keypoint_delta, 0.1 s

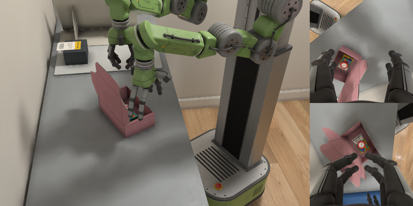R -115 723 1115, 0 100 0, 100 0 3, 17, tips 19 -17 146, 18 17 146, -18 15 147, -18 -15 147. L -30 775 950, 1 100 0, -43 0 -90, 126, tips 19 74 147, 18 -74 147, -18 -73 147, -18 74 147. Base. Camera 987, 0 63 77, 100 0 0

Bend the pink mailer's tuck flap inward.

R472482481508500493492500507t500504500i500496500m500496500r500504500 L500500500t500500500i500501500m500500500r500500500 B500500500
